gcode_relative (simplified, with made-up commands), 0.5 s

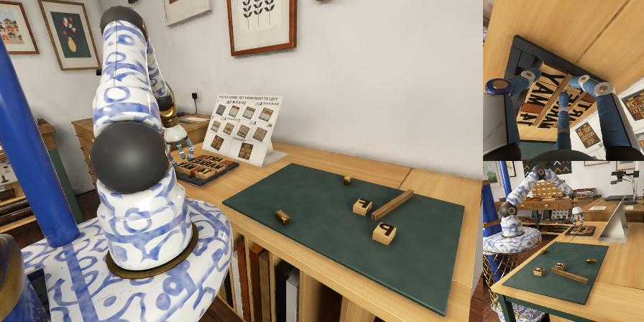R 381 466 52, 20 3 -98, 97 15 20, 42, tips 0 -48 147, 16 10 147, -17 10 147. Base. Camera -40 -371 372, 62 70 -36, 73 -68 -7

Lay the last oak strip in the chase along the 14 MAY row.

G91 G1 X15.4 Y-47.7 Z21.6 A-0.9 B0.7 C4.8 S29.8
M100 (thumb) 0.0 19.3 0.1
